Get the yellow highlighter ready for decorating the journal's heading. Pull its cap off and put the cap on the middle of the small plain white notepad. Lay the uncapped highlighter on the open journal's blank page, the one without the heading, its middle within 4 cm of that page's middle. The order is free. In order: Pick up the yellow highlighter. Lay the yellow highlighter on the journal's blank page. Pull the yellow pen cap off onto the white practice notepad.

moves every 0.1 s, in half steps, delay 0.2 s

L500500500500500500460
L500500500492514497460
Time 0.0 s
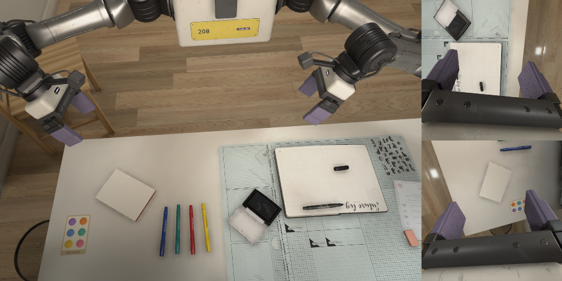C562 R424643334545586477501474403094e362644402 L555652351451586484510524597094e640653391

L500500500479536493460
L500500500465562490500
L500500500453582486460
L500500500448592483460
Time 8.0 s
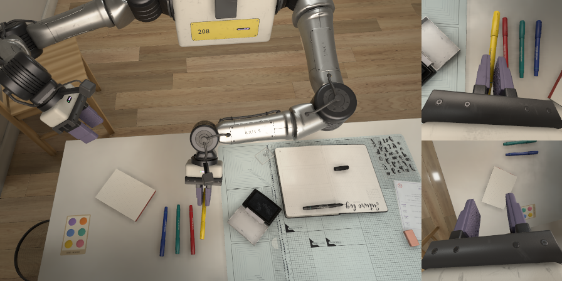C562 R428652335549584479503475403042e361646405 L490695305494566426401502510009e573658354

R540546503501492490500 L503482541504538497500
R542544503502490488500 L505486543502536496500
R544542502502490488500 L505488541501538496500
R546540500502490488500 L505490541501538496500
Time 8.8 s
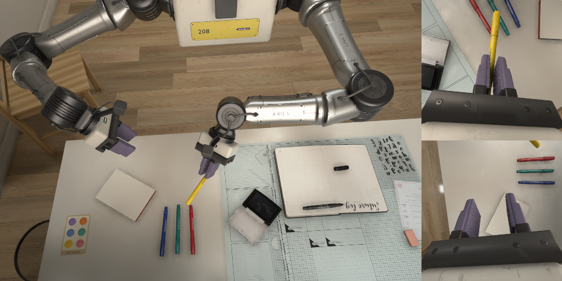C562 R445671336564576488511475404042e364656402 L492688322462571440420507560009e591649356

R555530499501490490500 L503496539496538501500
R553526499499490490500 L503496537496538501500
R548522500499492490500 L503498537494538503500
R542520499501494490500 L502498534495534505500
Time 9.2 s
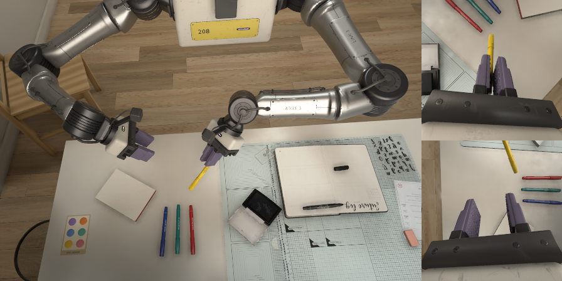C562 R456678336571570493516475405042e368663397 L493686331447569451439510579000e598647358

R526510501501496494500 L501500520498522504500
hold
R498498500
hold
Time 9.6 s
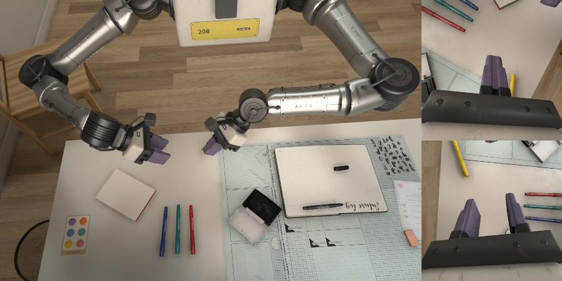C562 R465682336575566497520474405042e372668393 L493686337435566462458511590000e604645360

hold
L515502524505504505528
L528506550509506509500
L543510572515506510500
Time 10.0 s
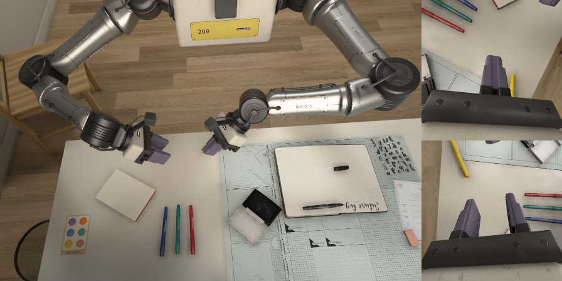C562 R465682336575566497520474406042e372668393 L493686337435566462459511591000e604645360

L548512583515502508500
L549514579512494500500
L544514570507488493500
L534512553503488490500
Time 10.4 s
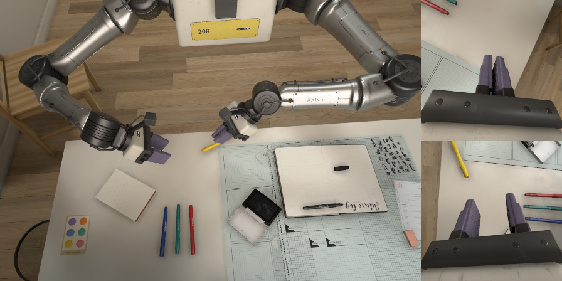C562 R465682336575566497520474406042e372668393 L501688350430564470462501592009e615648366

L525510537503490492500
L514506520
L505502509500498498500
hold
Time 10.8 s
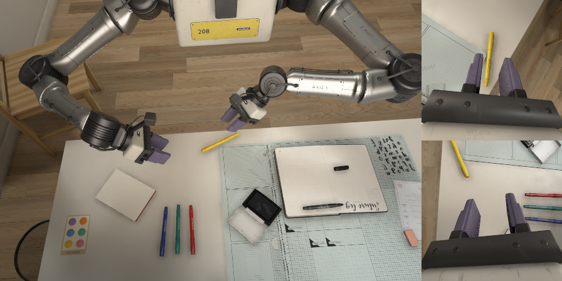C562 R465682336575566497520474406042e372668393 L508690362435569467454500589028e619652370

hold
L495530495
L491558493
L491570495
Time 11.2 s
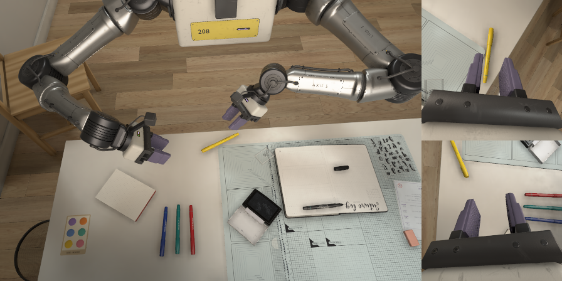C562 R465682336575566497520474406042e372668393 L509690363436569467454500589028e620652370

L494562497
L498552498
L502542500
L500530500
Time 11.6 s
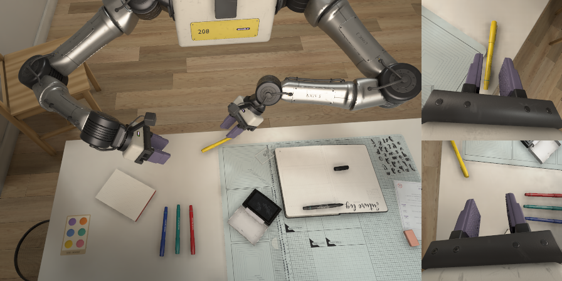C562 R465682336575566497520474406042e372668393 L507703362436569467454500589028e618661371

L500522500
L500512500
hold
hold
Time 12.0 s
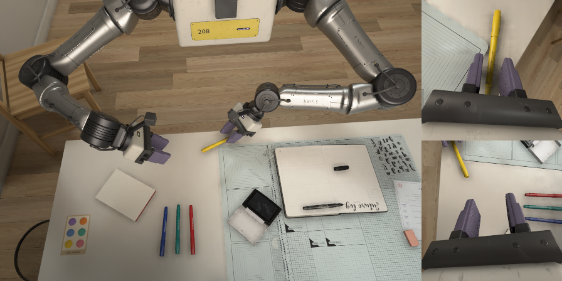C562 R465682336575566497520474406042e372668393 L507709362436569467454500589028e618666372

L500500500500500500472
hold
hold
hold
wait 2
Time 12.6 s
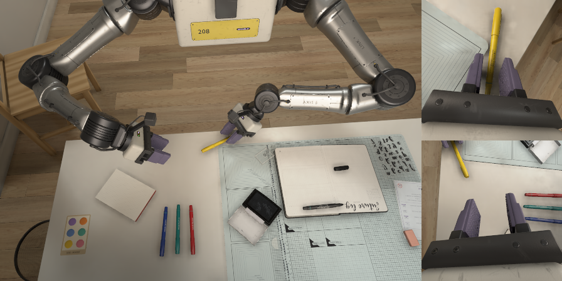C562 R465682336575566497520474406042e372668393 L507711362436569467454500589024e618666372

hold
hold
R498498500 L500498500
R491492505 L500486500
R481484510500502502500 L498470498
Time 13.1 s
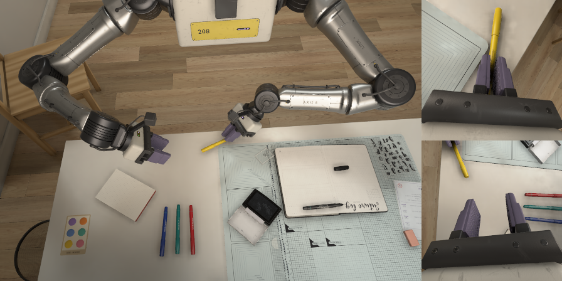C562 R465682336575566497520474406042e372668393 L507711362436569467454500589009e618666372

R470478514499502504500 L497456496500502500500e499470490
R466476514497504506500 L491446493500506500500e498460486
R479492507 L484436484500512500500
R498510502500504502500 L475432473498518498500
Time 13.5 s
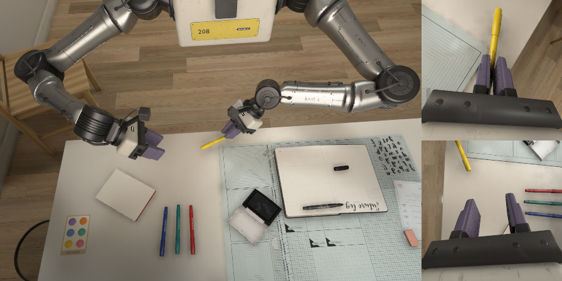C562 R460679338574567496519474405042e370665395 L507704361436569467454500589009e618663371

R519524494504502499500 L465438457495526495500
R531524492505498495500 L454446446491530495500
R533522494505496495500 L449462439486526496500
R529518498503498494500 L451476441482520498500
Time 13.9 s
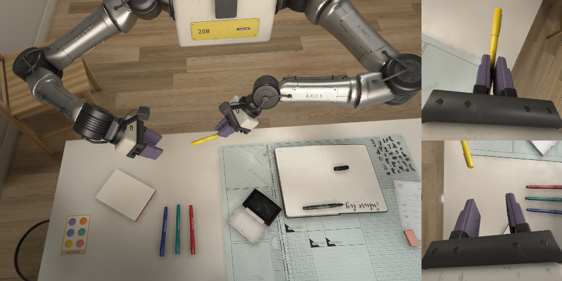C562 R461681338574568495517474405042e368664397 L501691355433570475468503595009e614648366

R524512499 L460492453486512498500
R520506501500500498500 L472498466490506501500
R514502502 L486500480494504501500
R506500501 L495500493
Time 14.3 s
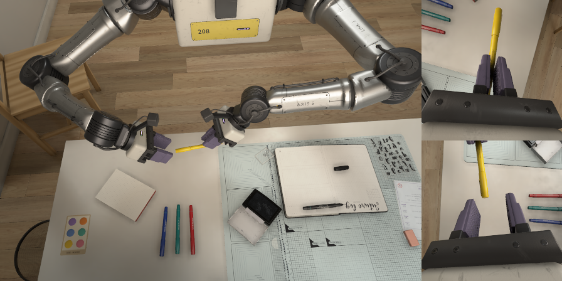C562 R467684337576565497518475405042e372669393 L492687344432569477481513597009e604637360

hold
hold
R514508504
R528514505
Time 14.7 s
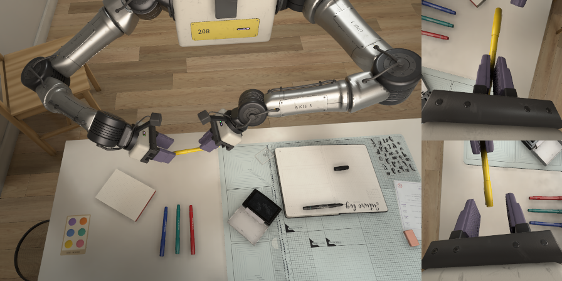C562 R468684338576565497518475405042e373669392 L490687342431568477482515597009e602637359

R533516508502502500500
R529510508
R524504505
R516502502
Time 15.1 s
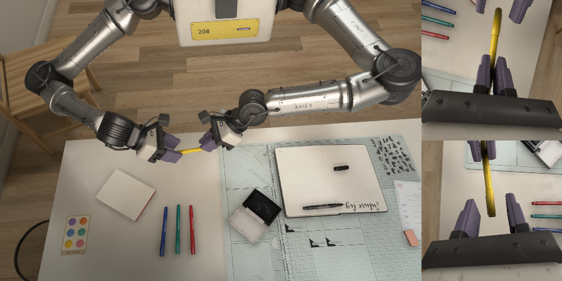C562 R473687339576565497517476404042e375671391 L491687342431568477482515597009e602637359

R508500501
R504500501
hold
hold
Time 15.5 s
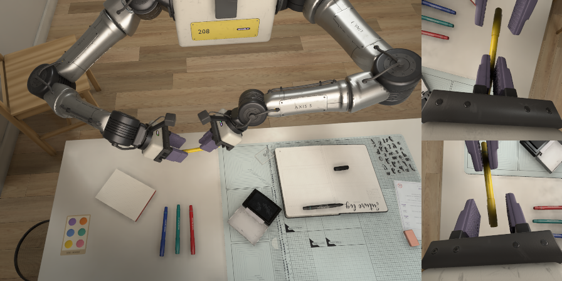C562 R476687339576565497517476404042e377673389 L490687342431568477482515597009e602637359

R500500500500500500460
R500500500500500500460
R500500500500500500460
hold
R500500500500500500465
hold
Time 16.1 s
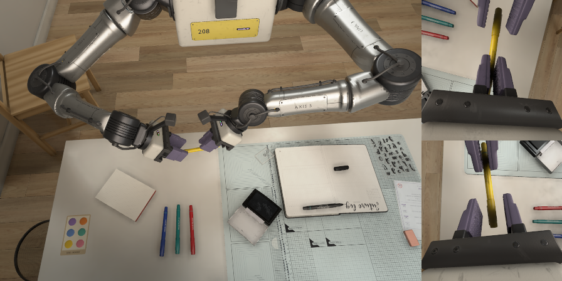C562 R476687339576565497517476404031e377673389 L490687342431568477482515597009e602637359

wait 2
R498500500
R496500499 L504500501
R492500497 L508500501
R484500496 L518500502
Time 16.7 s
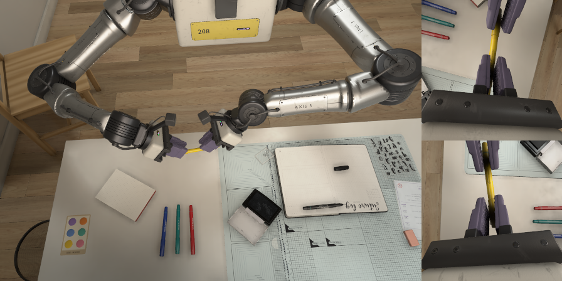C562 R476687339576565497517476404013e377673389 L490687342431568476482515597009e602637359

R480500497 L520500504
R476500497 L524500505
R476500495 L522500505
R484500496 L516500502
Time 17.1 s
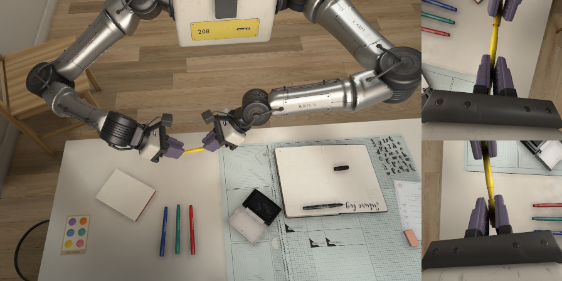C562 R473687339576565497517476404013e375672390 L493687342431568477482515597009e605637360

R494500499
hold
hold
R479502493500504500500 L526500499500496500500
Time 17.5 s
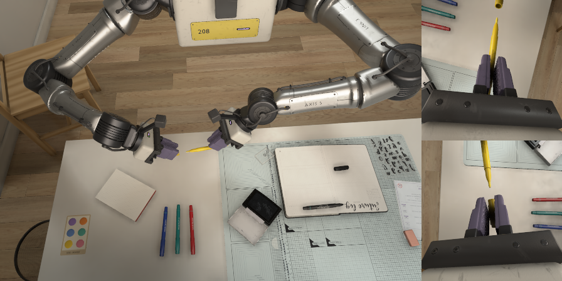C562 R470687338576565497517476404013e374671392 L497687343431568477482515597009e608636362

R456502482502508500500 L557502497502494500500
R441504474504518499500 L584504492504486501500e573508544
R440506468508526497500 L598504488504478502500
R438508464510534497500 L605506483504472502500
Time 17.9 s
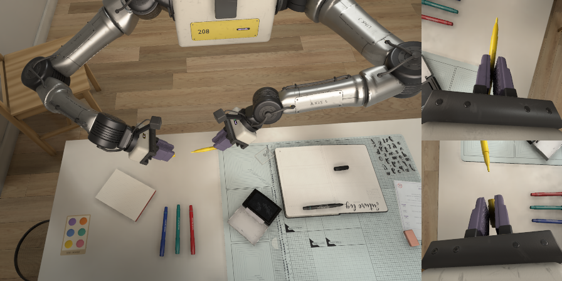C562 R467687337576565496515476404013e372670394 L500687343431568475480515597009e612636364

R438510462510536497500 L607510479506470503500
R440510462510538497500 L608508475506470503500
R444514463510536497500 L608510475506468503500
R448516463510536497500 L608512475506468503500
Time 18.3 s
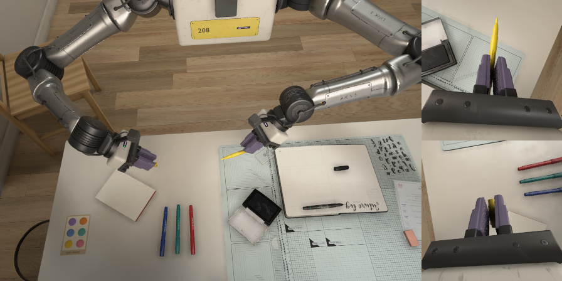C562 R453689330575564483492483402013e367666401 L523688339435568465462511592009e630639377

R450518463510538497500 L608514475506466503500
R452520466510538497500 L606516475506464503500
R455524470510536499500 L602520475508464503500
R461530475510534499500 L590524477508466503500
